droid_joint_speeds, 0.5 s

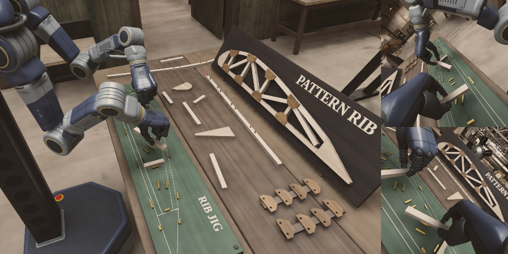R joints 27 14 16 114 30 -106 -50, 391 -344 77, 1 -1 -100, 94 34 1, 1, tips 16 36 124, 18 59 125, 7 46 62, -10 43 56, -22 42 51. L joints -25 39 -20 81 38 -89 -37, 400 -160 88, 0 0 -100, 0 100 0, 2, tips 16 -35 124, 16 -59 125, 7 -45 63, -10 -43 56, -22 -42 51. Torso joints 624. Base. Camera 258 -1011 659, 28 73 -62, 93 -37 -2

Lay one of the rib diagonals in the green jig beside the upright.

[0.00, -0.12, 0.01, 0.01, 0.05, 0.08, -0.07, 1.00, 0.003, 0.000, 0.000, 0.000, 0.000, 0.000, 0.000, 0.000, 0.000, 0.000, 0.000, 0.000, 0.000, 0.000, 0.000, 0.00, 0.00, 0.00, 0.00, 0.00, 0.00, 0.00, 0.99, 0.000, 0.000, 0.000, 0.000, 0.000, 0.000, 0.000, 0.000, 0.000, 0.000, 0.000, 0.000, 0.000, 0.000, 0.000, 0.000, 0.000, 0.000, 0.000]
